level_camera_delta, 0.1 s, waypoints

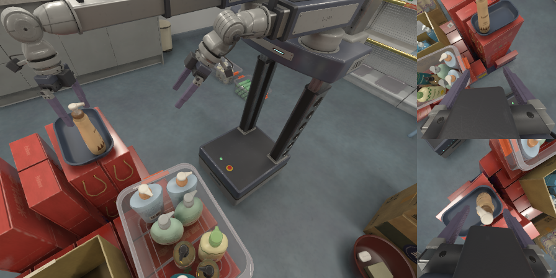R -370 430 441, 9 99 -8, -8 -7 -99, 80. L -71 388 499, -56 82 -11, -19 0 98, 80. Camera 1473, 5 77 64, 100 -7 0

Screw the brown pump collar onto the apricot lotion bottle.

R498501499505440511500 L500500500501500500500
